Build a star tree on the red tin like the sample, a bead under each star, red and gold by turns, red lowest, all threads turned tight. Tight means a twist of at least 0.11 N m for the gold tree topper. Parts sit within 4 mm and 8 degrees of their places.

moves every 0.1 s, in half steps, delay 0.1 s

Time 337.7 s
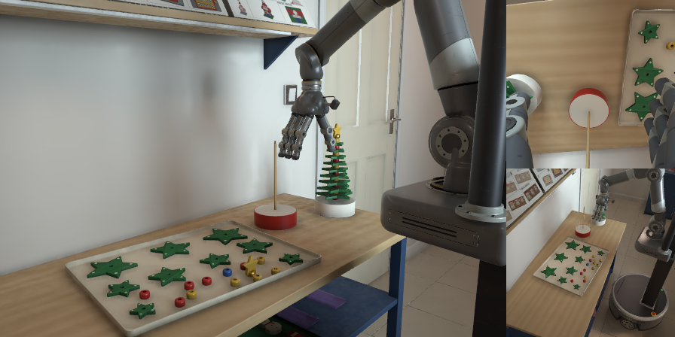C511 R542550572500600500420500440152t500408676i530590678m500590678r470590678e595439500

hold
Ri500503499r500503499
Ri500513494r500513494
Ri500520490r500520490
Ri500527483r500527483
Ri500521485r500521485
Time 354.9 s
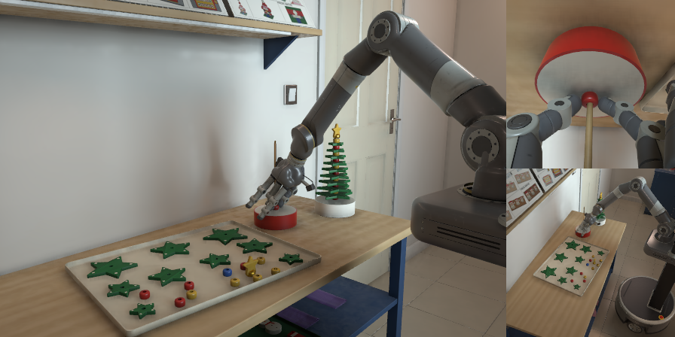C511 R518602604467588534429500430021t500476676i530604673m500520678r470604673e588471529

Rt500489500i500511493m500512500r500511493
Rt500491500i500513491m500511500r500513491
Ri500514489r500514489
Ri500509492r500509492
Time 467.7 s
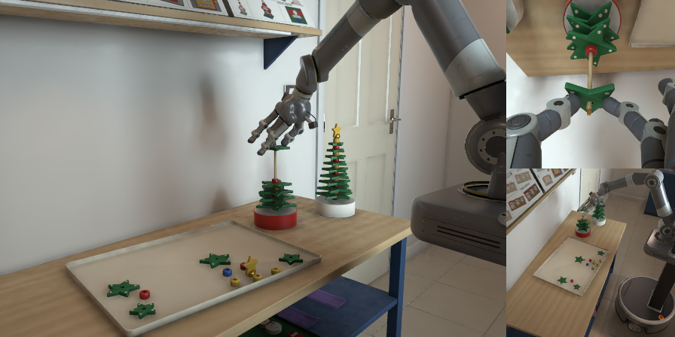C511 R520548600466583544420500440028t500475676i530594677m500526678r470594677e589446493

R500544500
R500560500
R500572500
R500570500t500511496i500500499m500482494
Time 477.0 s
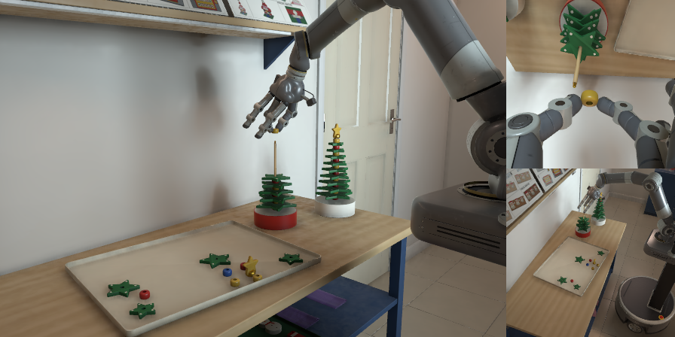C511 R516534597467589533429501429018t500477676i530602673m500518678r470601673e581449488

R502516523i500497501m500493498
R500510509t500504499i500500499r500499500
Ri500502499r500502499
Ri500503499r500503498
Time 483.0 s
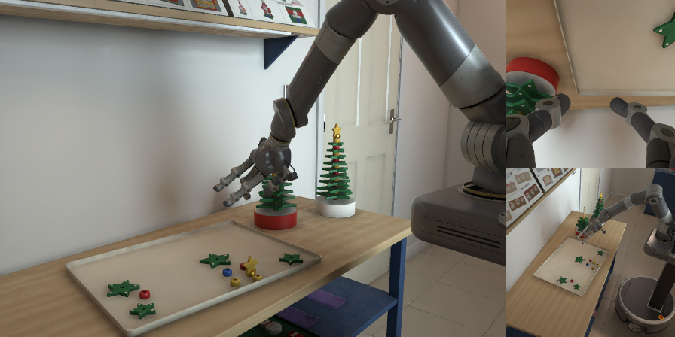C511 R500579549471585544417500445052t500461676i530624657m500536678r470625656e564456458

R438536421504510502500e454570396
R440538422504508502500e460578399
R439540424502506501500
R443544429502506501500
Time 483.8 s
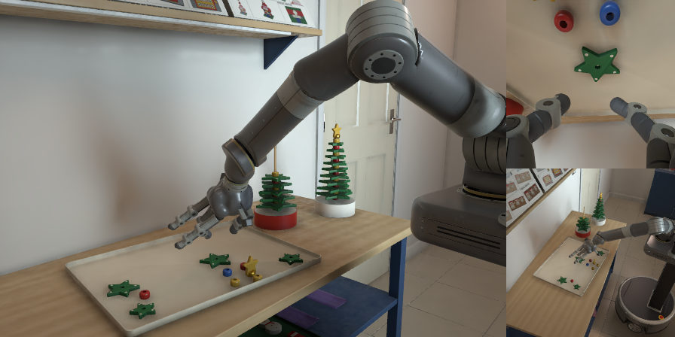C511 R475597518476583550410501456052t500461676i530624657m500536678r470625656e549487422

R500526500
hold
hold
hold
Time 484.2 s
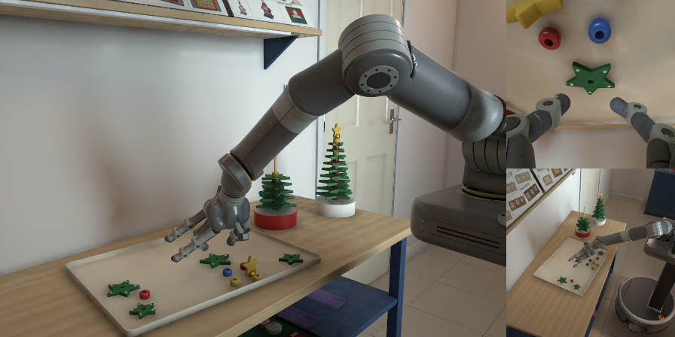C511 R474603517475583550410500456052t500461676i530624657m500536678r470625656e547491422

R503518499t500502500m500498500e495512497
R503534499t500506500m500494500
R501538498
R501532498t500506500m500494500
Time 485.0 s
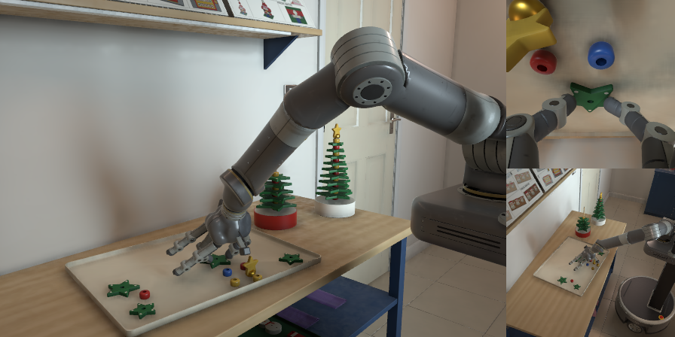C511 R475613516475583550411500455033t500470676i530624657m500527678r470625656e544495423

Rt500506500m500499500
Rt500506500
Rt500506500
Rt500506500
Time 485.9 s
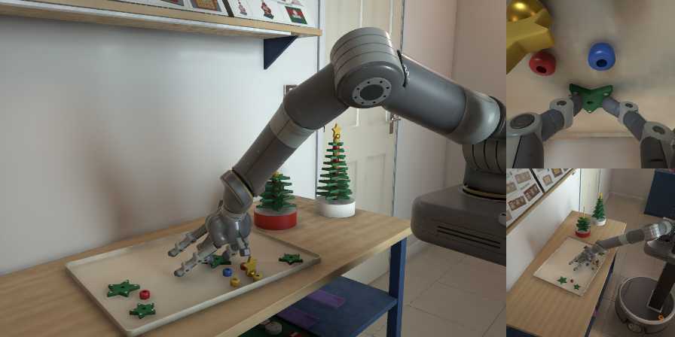C511 R475613516475583550411500455024t500478676i530620661m500526678r470620661e544495423

Ri500492506r500492506
Ri500492505r500492506
Ri500492505r500492505
R501500498i500492505r500492505
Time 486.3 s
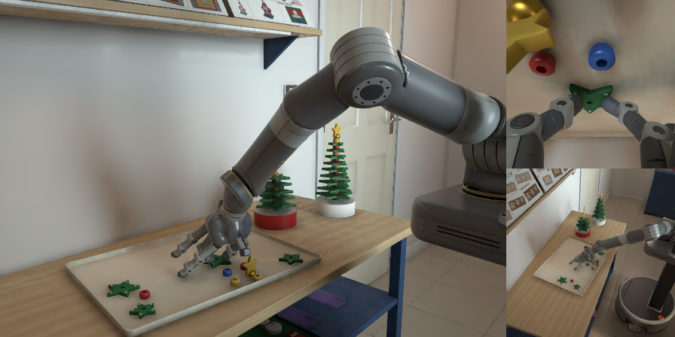C511 R475613516475583550411500455024t500478676i530609669m500525678r470610668e544495423

R501486498i500492505r500494504
R501466503i500492505r500494503
R506444512t500518492i500493504m500470488r500496502
R512428521t500513495i500495503m500479493r500497501
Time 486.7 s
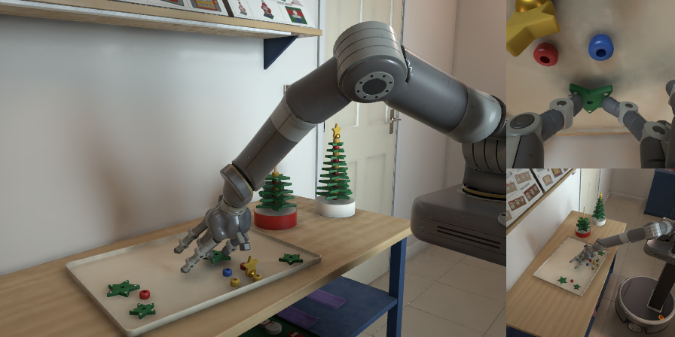C511 R475608517475583550411500455024t500478676i530601674m500525679r470601674e545493423

R520420536500498500500t500511496m500482494r500496502e524442518
R526418548500494500500i500498500e526434533
R530420557500494500500t500513495i500500499m500479492r500496501e529428547
R531422559500492500500t500515494i500500499m500476491e532426553
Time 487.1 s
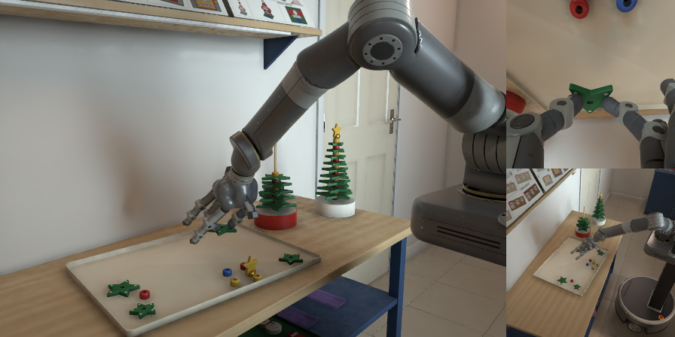C511 R480590525473583549412500452024t500478676i530596676m500526679r470597675e550480427

R533424560500490500500t500517493i500498501m500473489r500498501
R535428561501490498500t500518492m500470487
R535428566500490500500t500520491m500467486
R537430566500490500500
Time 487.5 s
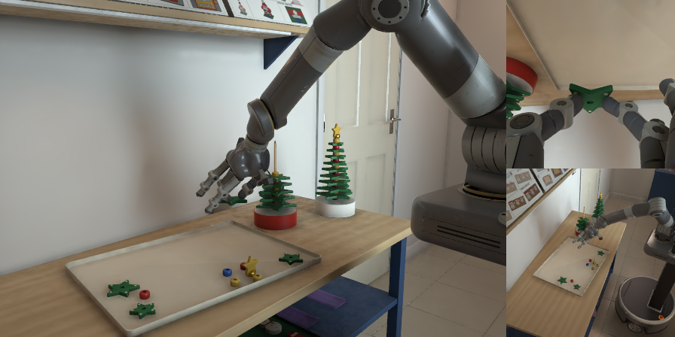C511 R487574538470583547416500446024t500478676i530595676m500526679r470595676e559464440

R537430566500488500500
R535430566500488500500
R536432568500488500500e547464554
R538432569500488500500
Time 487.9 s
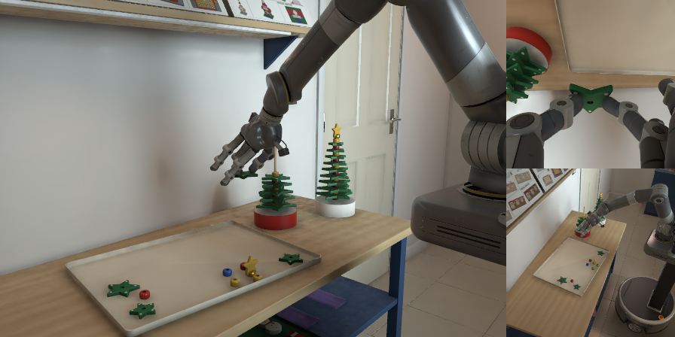C511 R495558553465583544422500438024t500478676i530594677m500526679r470595677e570451454

R538434569500488500500
R537436571500488500500
R539438572500490500500
R541440573500490500500
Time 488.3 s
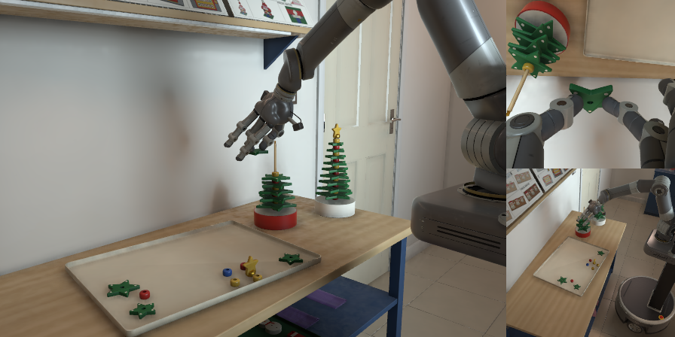C511 R504544569461583541428500431024t500478676i530594677m500526679r470595677e581445466

R542446575500490500500e518494542
R542454580500492500500e509500542
R542470580500492500500e503506546
R542484578499494502500e497510547
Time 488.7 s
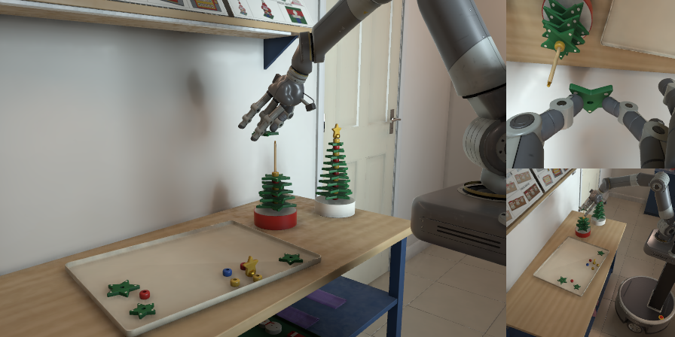C511 R513533585459583538433501426024t500478676i530594677m500526679r470595677e586443476

R538496569499496502500e494512544
R530504554t500518492m500470487e493512537
R518512535502498501500t500512495i500499500m500479492r500498500e494510526
R510514520t500509496m500483494
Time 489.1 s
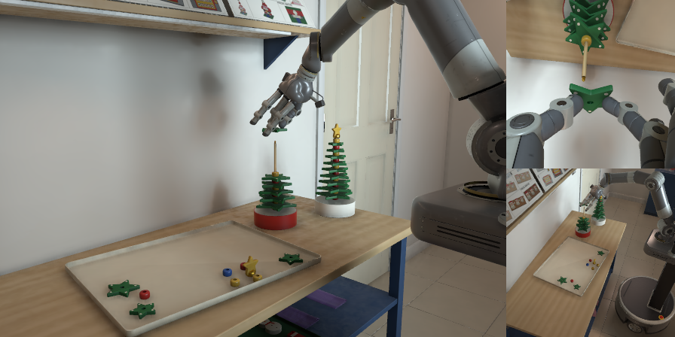C511 R520532599457583536435500424024t500478676i530594677m500526679r470594677e584446485

R505510507r500500499
R502504501i500501500
hold
hold
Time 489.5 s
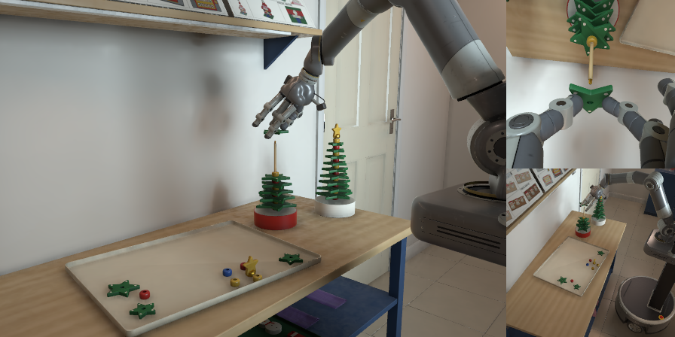C511 R521534601457583536436500423024t500478676i530594677m500525679r470593676e584447487

R503518499
R503536499
R502534501
R500520500
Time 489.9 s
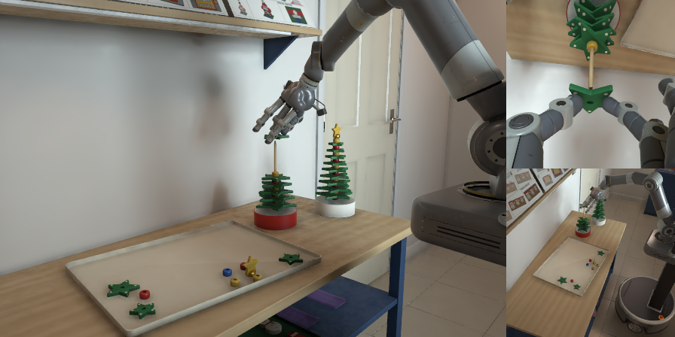C511 R522539601457583536436500423024t500478676i530594677m500525679r470594676e583448488

R501514498
R500514500
R500514500
R500512500
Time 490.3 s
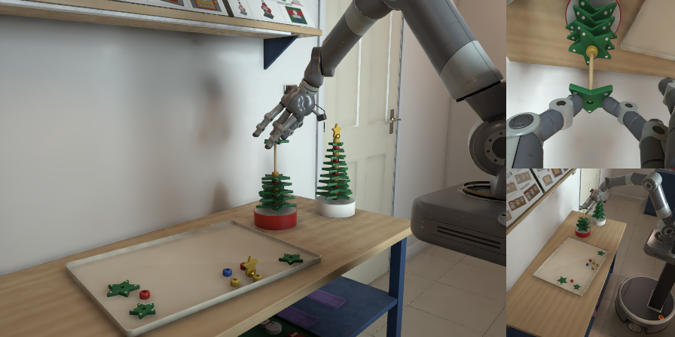C511 R522543601457583536436500423024t500478676i530594677m500525679r470594676e583448489

R500508500
hold
hold
hold
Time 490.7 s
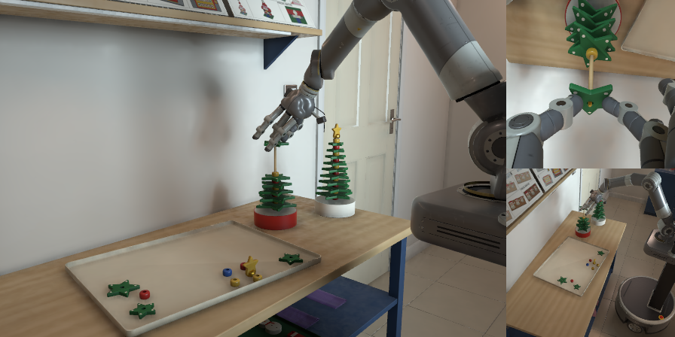C511 R522544601457583536436500423024t500478676i530594677m500525679r470594676e582449490

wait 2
R500498500
hold
R500502500
R500506500
R500512500
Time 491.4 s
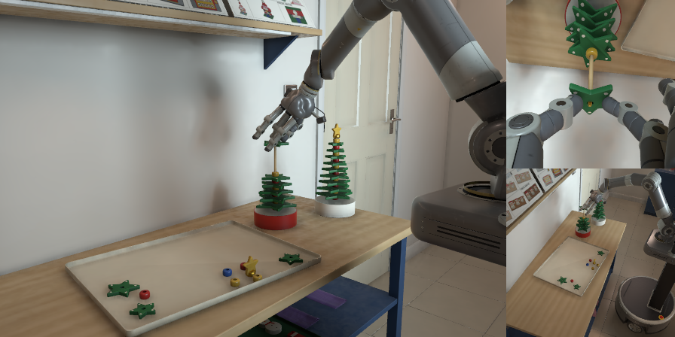C511 R522545601457583536436500423024t500478676i530594677m500525679r470594676e582449490

R500514500
R500520500
R502524501
R502530501
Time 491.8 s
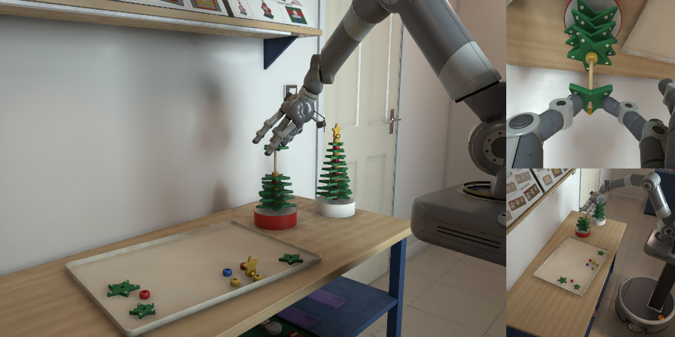C511 R521549601457583536436500423024t500478676i530594677m500525679r470594676e582449491

R500536500
R500546500e483512512
R503552499e483514516
R500550500e498510523
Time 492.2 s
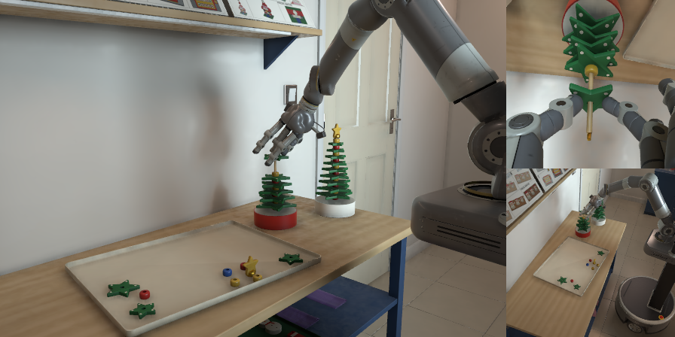C511 R522558601457583536436500423024t500478676i530594677m500525679r470594676e579451494

R502544501r500501500e509508527
R503532499t500512496m500481493e511504523
R501522498t500510497m500483494r500500501e508502515
R501510498t500512496m500481493e505502509
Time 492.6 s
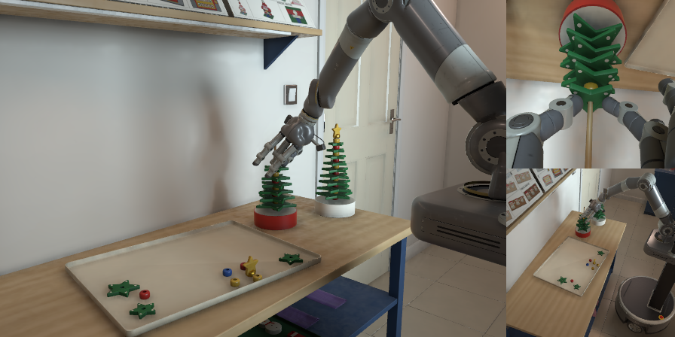C511 R522566601457583536436500424024t500478676i530594677m500525679r470595676e580453499

Rt500510497m500484495e501500503
hold
hold
R500502500r500501499
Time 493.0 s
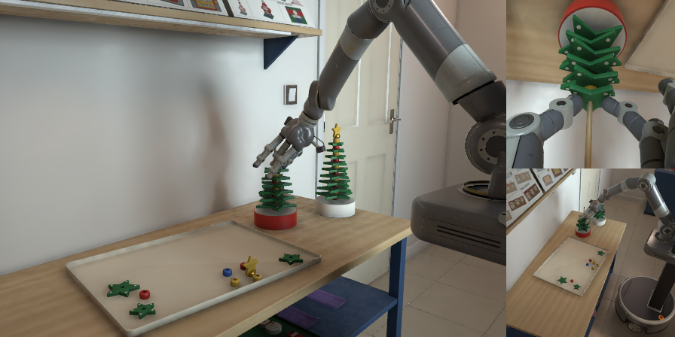C511 R522567601457583536436500423024t500478676i530594677m500525679r470594677e581453500

Rt500504498i500508496m500490496r500508496e506500505
Rt500494499i500520488m500500498r500517491
Rt500488500i500521487m500507500r500522487
Rt500487500i500516489m500509500r500518488
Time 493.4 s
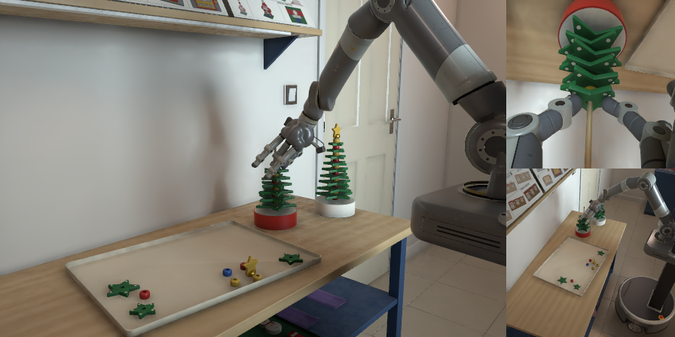C511 R522568601457583536436500423026t500475676i530607670m500525677r470606671e581453501

R500500500t500491500i500512491r500513490
Rt500496500i500509493m500503500r500509493
R503496499t500497500i500506495m500502500
R508480493
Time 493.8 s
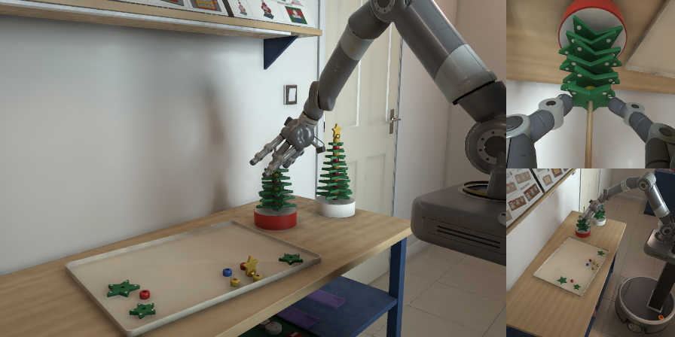C511 R522567601457583536436500423045t500465676i530623658m500533678r470624658e581453501

R519466484
R540466464
R552478443499500497500
R526492422
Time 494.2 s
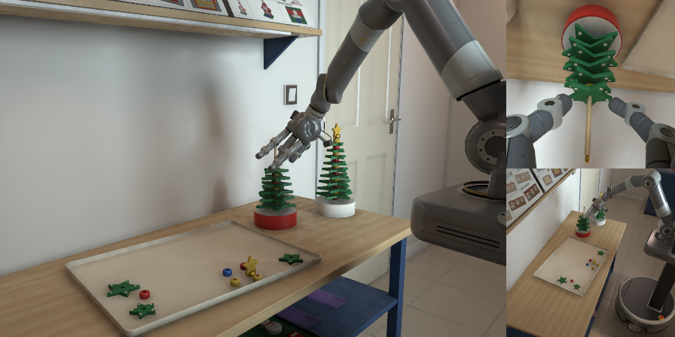C511 R528561595457583537436500424047t500463676i530624657m500534678r470623658e587449496

R491508407498498499500
R462518404496498498500
R448520409497498496500
R441522414
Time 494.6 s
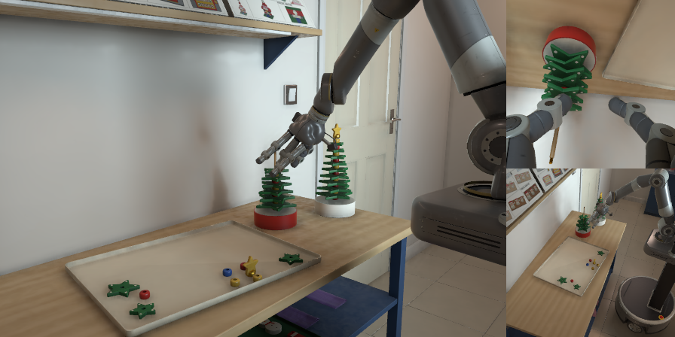C511 R525563575457583535436500423047t500463676i530624657m500534678r470623658e593443486

R438522417e470504461
R436522421498498499500
R432522419497498496500
R433522422497498496500
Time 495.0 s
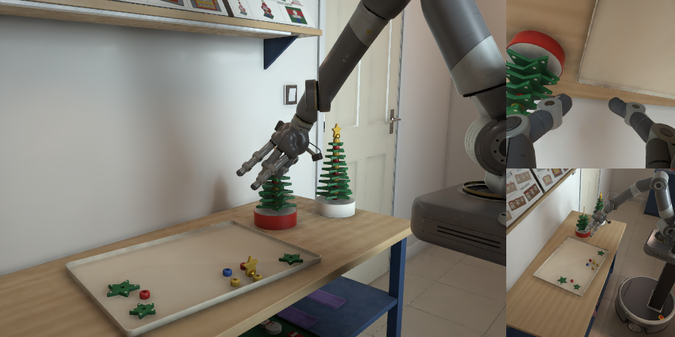C511 R511568557458584534437500422047t500463676i530624657m500534678r470623658e587443478

R432522421
R432522423498498499500
R431522422498498499500e452524444
R431522422499498497500e451530436
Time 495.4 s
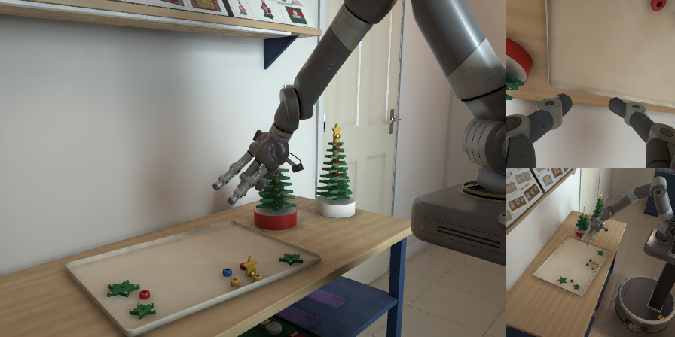C511 R495573540459585532438500422047t500463676i530624657m500534678r470623658e577447468

R431522422499496497500e454532438
R432522423e459534438
R432522423498498499500e459538438
R432522421
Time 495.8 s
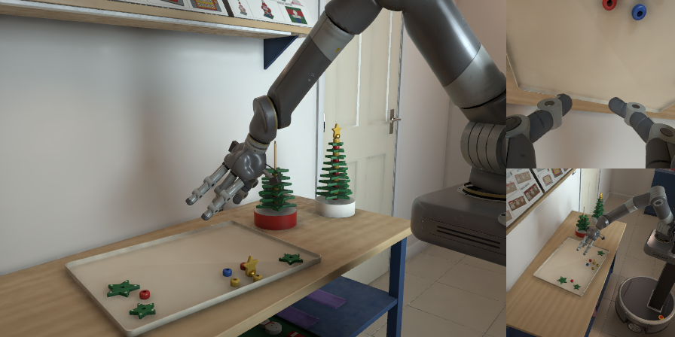C511 R480578523460586531439500420047t500463676i530624657m500534678r470623658e567454454

R431522422500498500500
R432522423500496500500
R434522424498498499500e468552442
R432524423498498499500
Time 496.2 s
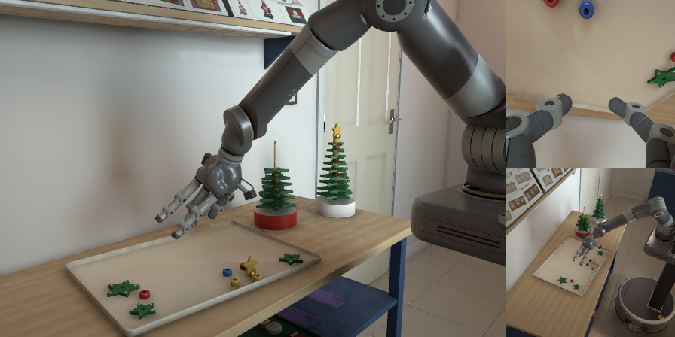C511 R465583506461587529441500420047t500463676i530624657m500534678r470623658e559464440

R431526422
R433528426498498499500
R436530425e473564458
R436534425498498499500e472568460
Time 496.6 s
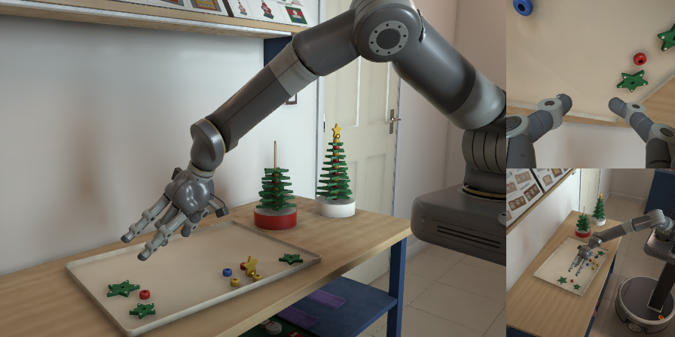C511 R449589489462588528441500419047t500463676i530624657m500534678r470623658e552477429

R440538431
R449544445500498500500
R464548460
R480544477
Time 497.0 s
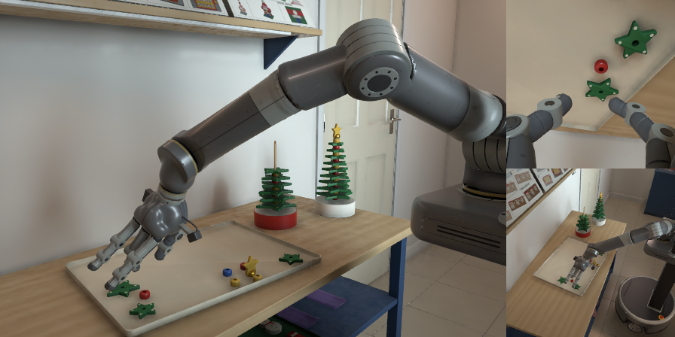C511 R437598475463589528442501419047t500463676i530624657m500534678r470623658e546492421

R495536493
R500520500
hold
hold
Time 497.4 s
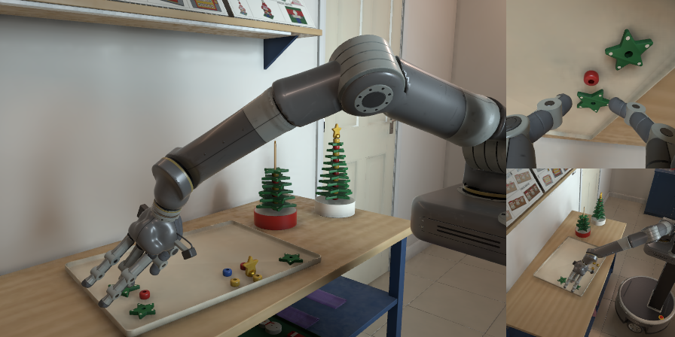C511 R435605473462588528442501419047t500463676i530624657m500534678r470623658e543498421

hold
hold
hold
R502518501t500505500m500495500
R503534499
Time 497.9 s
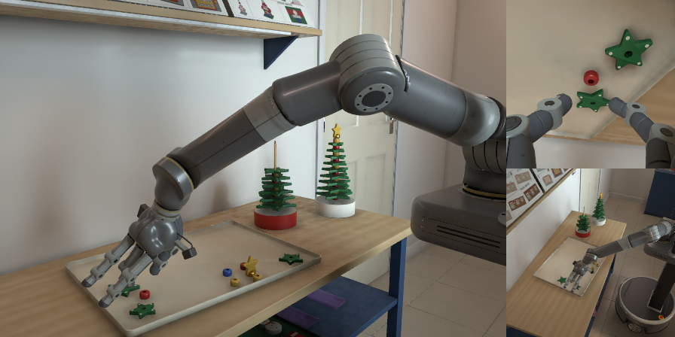C511 R435605473462588527442500419047t500463676i530624657m500534678r470623658e543498421

R503536499t500505500m500495500e495520497
R503528499t500505500m500495500e495518496
R503522499t500505500m500495500
R500516500t500505500m500495500
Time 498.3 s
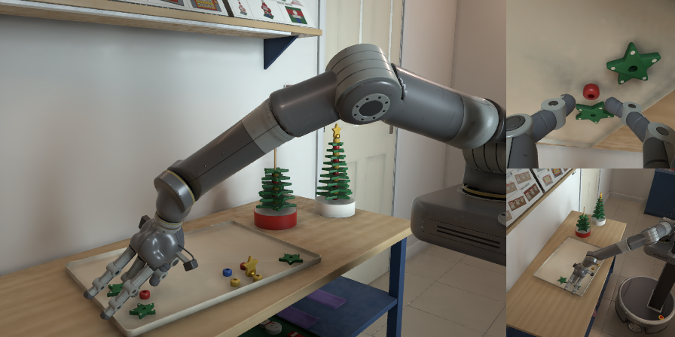C511 R436612473462588528442501419036t500469676i530624657m500528678r470623658e542502421

R500508500t500505500m500495500
R502504501t500505500m500495500
Rt500505500m500495500
Rt500505500m500495500
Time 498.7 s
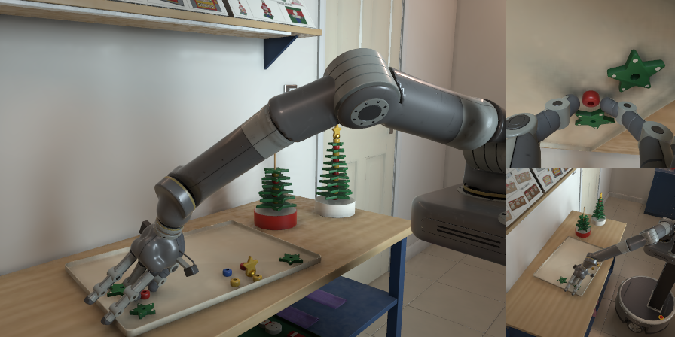C511 R436614473462588528442501419025t500474676i530624657m500522678r470623658e541503421

Rt500505500m500495500
Rt500502500m500499500
Rt500504498i500499501m500495498r500500499
Rt500508497i500495505m500489496r500497502
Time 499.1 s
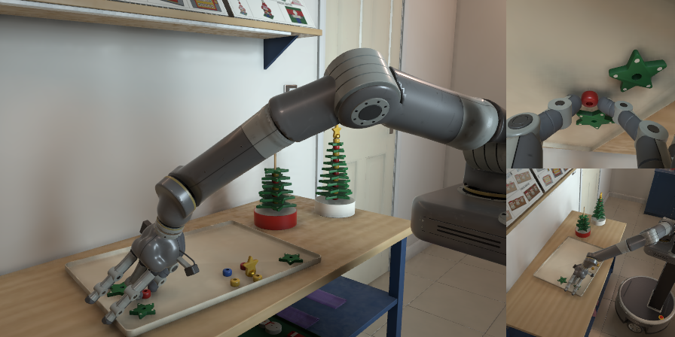C511 R436614473462588528442501419020t500476677i530624657m500519679r470623658e541503421

Rt500511496i500493506m500485494r500493506
Ri500492506m500486495r500493505
R500500500i500492506r500494504
R502486501i500492506r500495503
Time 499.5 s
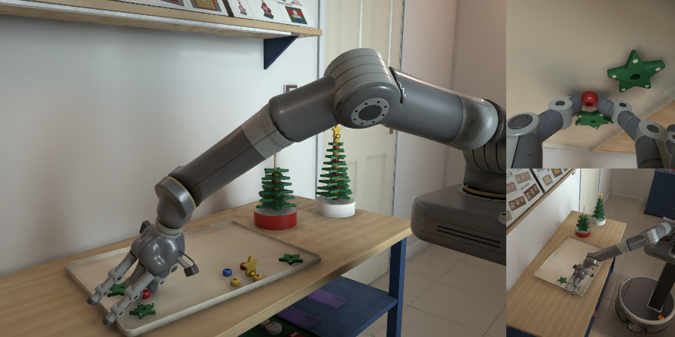C511 R436614472462588528442500419017t500477676i530620661m500517678r470615666e541503421

R503466504i500492506r500492505
R508444515i500492506r500492505
R517432528t500508497i500492505m500488495r500492505
R529430547t500505498i500492505m500493497r500494503e520440518
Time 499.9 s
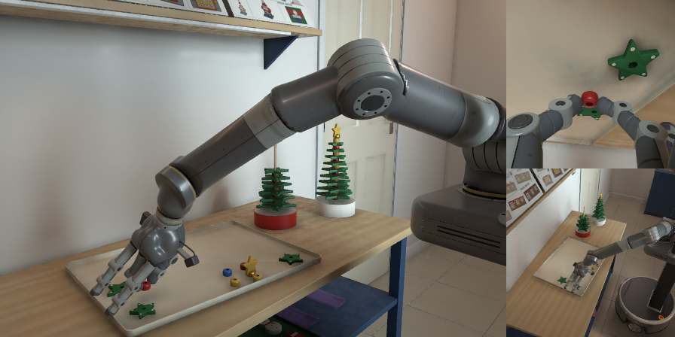C511 R437607474462588528442500419017t500477676i530612667m500518678r470606671e543498421

R537432562t500505499i500492505m500493498r500497501e522438524
R542438569500502500500t500506498i500492505m500491497r500498501
R543442572500504500500t500507498i500493503m500490496r500497501
R546446575t500508498i500496502m500488496r500496502
